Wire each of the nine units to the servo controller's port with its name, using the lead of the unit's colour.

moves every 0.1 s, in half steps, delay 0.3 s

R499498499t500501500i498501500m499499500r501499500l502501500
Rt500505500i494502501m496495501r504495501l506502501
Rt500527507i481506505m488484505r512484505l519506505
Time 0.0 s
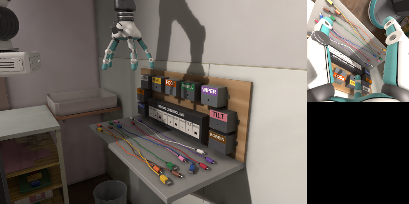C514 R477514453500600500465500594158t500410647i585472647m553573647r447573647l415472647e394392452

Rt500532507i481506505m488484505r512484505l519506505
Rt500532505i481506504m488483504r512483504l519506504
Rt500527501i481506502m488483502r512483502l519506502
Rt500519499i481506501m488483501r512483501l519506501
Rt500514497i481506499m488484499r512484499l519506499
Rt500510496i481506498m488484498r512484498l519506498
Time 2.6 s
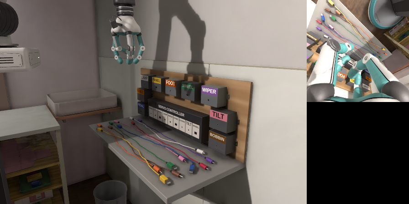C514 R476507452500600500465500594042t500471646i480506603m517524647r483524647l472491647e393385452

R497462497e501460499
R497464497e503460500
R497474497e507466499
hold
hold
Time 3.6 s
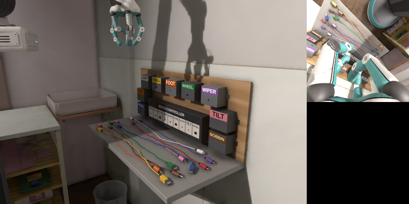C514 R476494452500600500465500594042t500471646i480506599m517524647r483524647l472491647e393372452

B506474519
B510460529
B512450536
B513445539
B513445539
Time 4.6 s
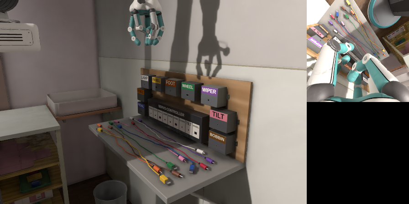C514 R496494446500600500449500586042t500471646i480506599m517524647r483524647l472491647e412372433

hold
hold
hold
hold
hold
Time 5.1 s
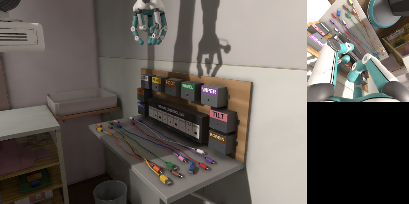C514 R497493447500600500446500584042t500471646i480506599m517524647r483524647l472491647e416372429

hold
hold
Rl508503500
Rl508502501
Rl514504495
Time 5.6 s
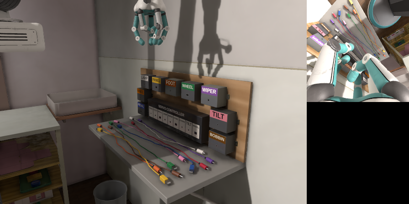C514 R498494446500600500447500585042t500471646i480506599m517524647r483524647l472491647e417372429

Rl516505492
Rl516505491
Rl513504493
Rl512504493
Rl511504493
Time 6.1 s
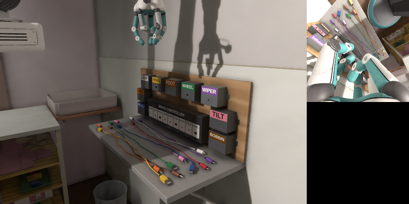C514 R498494446500600500447500585042t500471646i480506599m517524647r483524647l491497641e417372429

Rl511504493
Rl508503495
hold
hold
hold
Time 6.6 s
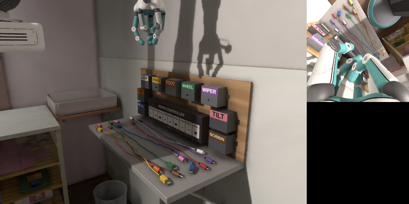C514 R498494446500600500447500585042t500471646i480506599m517524647r483524647l507502631e416372429

R499500499500502500500
R500504500501504499500
R500508503500508497500
R500512503500510497500
R500516506502514496500
R502518509502518496500
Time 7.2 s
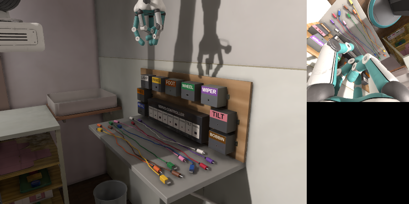C514 R498494447501600500448500586042t500471646i480506599m517524647r483524647l509503630e417372429

R502522509502520496500
R504526510503522494500
R502528511505526493500
R501532513505528493500
R501534516505530493500
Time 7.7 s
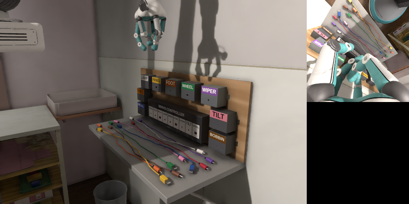C514 R499500449504600501462501593042t500471646i480506599m517524647r483524647l509503630e420373431

R501536518506534492500
R501538518506536492500
R499538517509538492500
R498540518510540491500
R496540520510542491500
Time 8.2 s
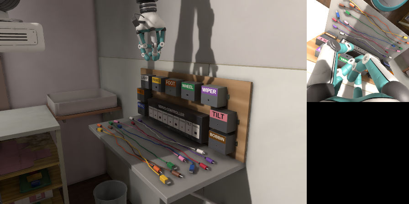C514 R500509454511599503491498600042t500471646i480506599m517524647r483524647l509503630e424376433

R495542521512542492500
R493542520515542492500
R489542521517544492500
R489540521517546492500
R488540519519546494500
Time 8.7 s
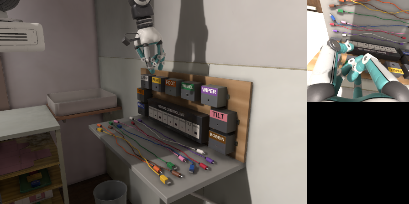C514 R501521460520598506528488595042t500471646i480506599m517524647r483524647l509503630e429379437

R488538522522546494500
R484536520522548494500
R482534519523546495500
R481532520524546497500
R481530520526544498500
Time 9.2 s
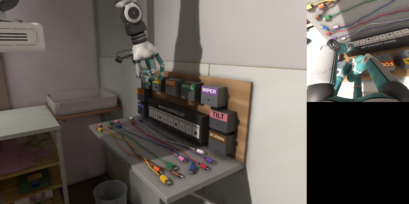C514 R498532466530595512564471571042t500471646i480506599m517524647r483524647l509503630e435383442

R479528519526544498500
R477528516526542498500
R477524513528542498500
R475522512530540500500
R475520512528538501500
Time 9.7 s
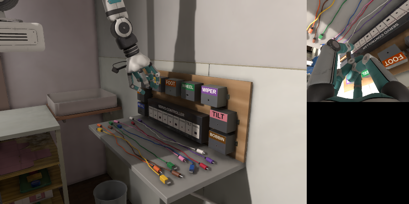C514 R494541472539590517585457530042t500471646i480506599m517524647r483524647l509503630e439389447

R477518510527536503500
R477514510527534503500
R477512507527532503500
R476512506527530503500
R478510506524528502500
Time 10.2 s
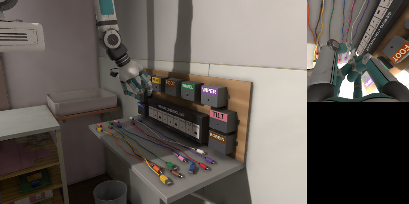C514 R488547476547585524588455487042t500471646i480506599m517524647r483524647l509503630e442394452

R480508505522526504500
R481506503522524504500
R483504502520522504500
R483502502520518504500
R484502501517516504500
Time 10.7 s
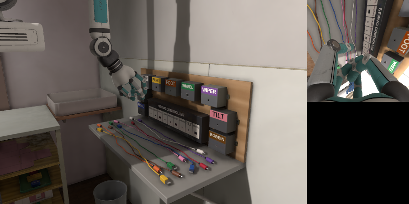C514 R482550479552580530582464454042t500471646i480506599m517524647r483524647l509503630e444398457

R486502499514514503500
R489500499513512502500
R492500500510510502500
R493500498507508502500
R494500500506504500500
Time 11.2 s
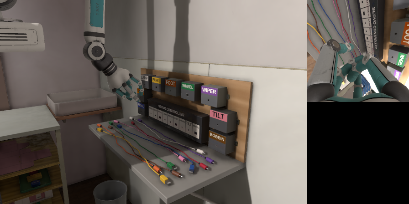C514 R478551480554577534574475437042t500471646i480506599m517524647r483524647l509503630e445401459

R496498498503502500500
hold
hold
Rt500504500m498498500r502498500
Rt500508500m495493501r505493501
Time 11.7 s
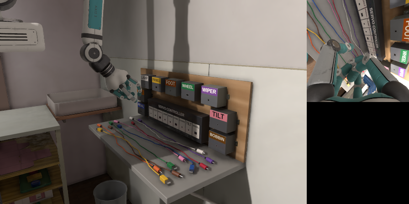C514 R477551480556576535570479432042t500471646i480506599m517524647r483524647l509503630e445402460

hold
Rm495493500r505493501
Rm495494499r506492499
hold
hold
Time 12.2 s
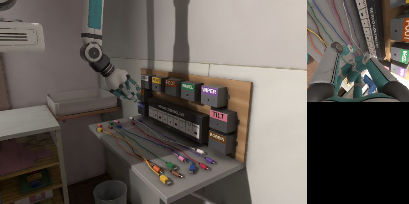C514 R477551480556576535570479432027t500479646i480506599m513518648r487518648l509503630e445402460

hold
hold
R515506487
R532514473499500499500
R547520460494500497500
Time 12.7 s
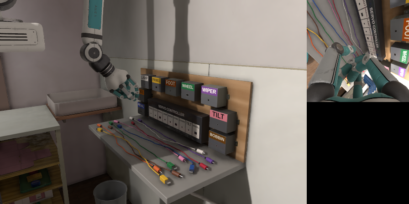C514 R477551480556576535570479432018t500479646i480506599m509513647r492511647l509503630e445402460

R557524453493500495500
R567530449492500494500
R573536444490500492500
R579538441489500491500
R579540441488500492500
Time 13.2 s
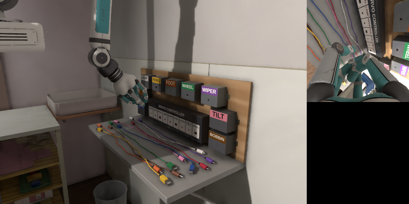C514 R490557470558575531570474433018t500479646i480506599m509513647r492511647l509503630e455408451

R579540444489500494500
R579540447490500492500
R580542448489500491500
R580546451488500492500
R578546458489500494500
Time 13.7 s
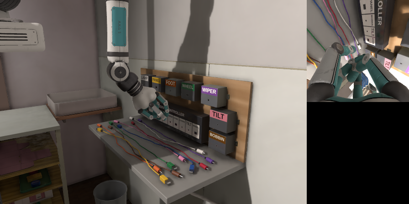C514 R510567456562574525568464437018t500479646i480506599m509513647r492511647l509503630e464417440

R574544465490500492500
R563542475492500494500
R555540483492500494500
R544536492493500495500
R534530499494500497500
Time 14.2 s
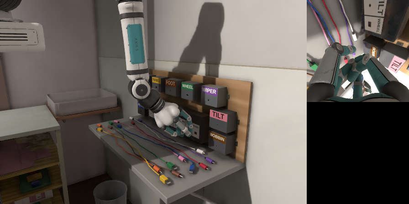C514 R533581444567572517566453441018t500479646i480506599m509513647r492511647l509503630e471436431

R524522505
R514516506
R506506503
hold
hold
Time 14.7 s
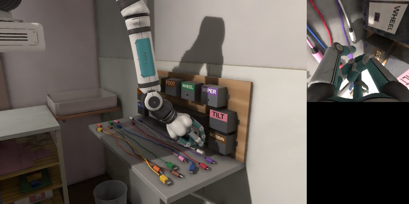C514 R542589443569571515565449443018t500479646i480506599m509513647r492511647l509503630e473445431

hold
R504502513502500496500
R510506526503500494500
R514512536505500493500
R517514539503500492500
R511522533505500493500
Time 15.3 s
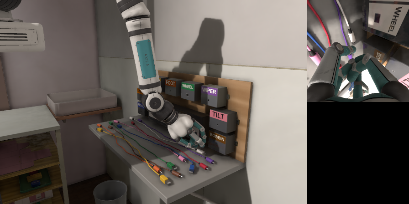C514 R543589445570570515564448443018t500479646i480506599m509513647r492511647l509503630e473447432

R509524524505500493500
R505524514
R498520504
R486510494
R474502483
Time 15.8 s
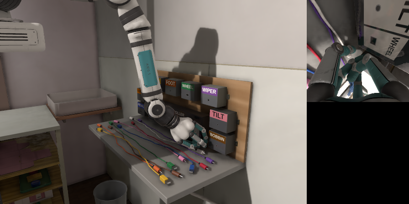C514 R547595454574565517561447441018t500479646i480506599m509513647r492511647l509503630e472456438

R466498477t500501500
R463498474t500501500
R460500474t500501500r499500499
R459500473
R459502473t500498501r498500499
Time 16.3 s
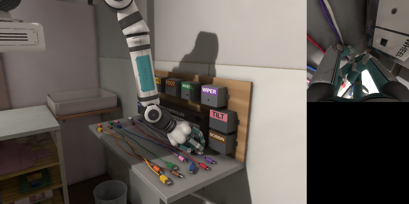C514 R542597451574565517560446441017t500481646i480506599m509513647r492512647l509503630e473457436

R460502471t500496502r497500500
R460502474t500494502r496499501
R464500476t500495501r495499503
R473500482t500498499r499500502
R479500486t500502496r502500500
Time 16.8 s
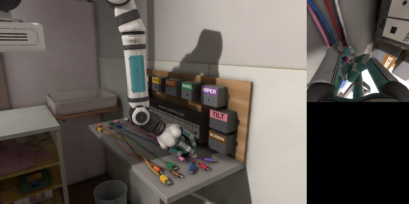C514 R532597444574565517560446441017t500482646i480506599m509513647r492512645l509503630e473456432

Rt500504495r503500499
Rt500506495
R499498499t500501502
Rt500497505
Rt500495506
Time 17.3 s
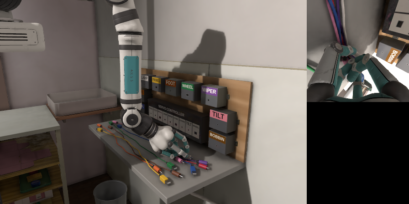C514 R527598441574565517561447441016t500483642i480506599m509513647r491511647l509503630e473455429

R497494500
R494486503501504499500
R493478504504512499500
R491480505507522499500
R491488505510530499500
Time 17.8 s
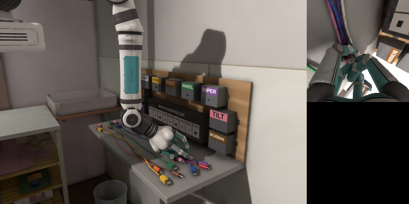C514 R527597441574565517561446441018t500481646i480506599m509513647r491511647l509503630e473455429

R491492505510536499500
R491494505510536499500
R491494505510536496500
R491496505510536496500
R491496505510536499500
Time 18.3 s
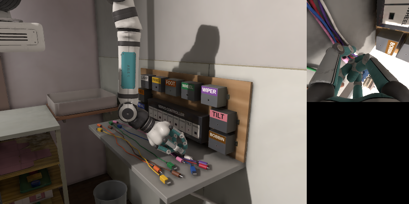C514 R525593442577563503543451424018t500480647i480506599m509513647r491511647l509503630e472452440

R491494505510536499500
R491494505510536499500
R491496505511534498500
R494496505511534498500
R493498504510536499500
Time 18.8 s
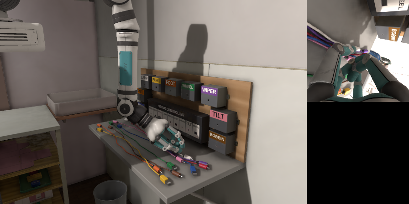C514 R523593443576562483514459410018t500480647i480506599m509513647r491511647l509503630e468452452

R493496504510536499500
R491496505510536499500
R493496504511536498500
R493498504511534498500
R493498504510534499500
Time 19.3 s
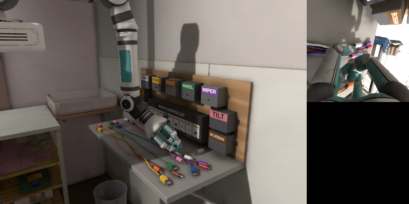C514 R521592444569564465482468407018t500480647i480506599m509513647r491511647l509503630e465451461

R493498504510536499500
R494498503511536498500
R494498503511536498500
R493498504511536501500
R493498504511534501500
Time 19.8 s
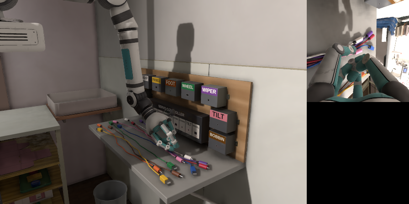C514 R519592445556567451452478415018t500480647i480506599m509513647r491511647l509503630e463451465

R494498503511534498500
R493498501511536498500
R493498501510536499500
R494498500510532499500
R497498500506518500500
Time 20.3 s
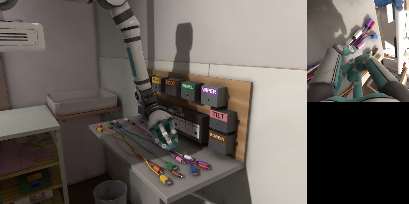C514 R517592447540572443426488433018t500480647i480506599m509513647r491511647l509503630e462451466

R499498499503506500500
hold
hold
R500498497500498500500
R512498492506488500500
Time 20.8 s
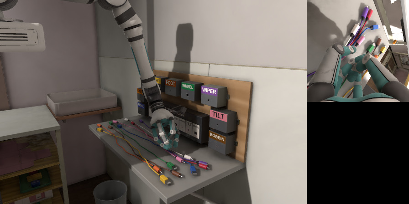C514 R515592447529575441415491448018t500480647i480506599m509513647r491511647l509503630e463451465

R525500483510478502500
R531502477513472502500
R529504476515470502500
R531504477515470502500
R531506477515470502500
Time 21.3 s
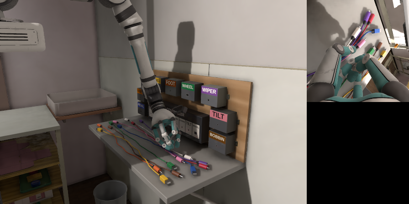C514 R519592445534578448422493438018t500480647i480506599m509513647r491511647l509503630e465448460

R529510479515470502500
R525514480515472502500
R518516487510480502500
R508518490504490502500
R496510493
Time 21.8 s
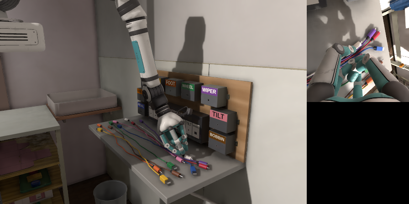C514 R528595440544585470442502419018t500480647i480506599m509513647r491511647l509503630e470445448

R485504489
R479500486r496504503
R477500483501500499500r493507504
R478502485t500500499r490510505
R482504489t500503497r488512506
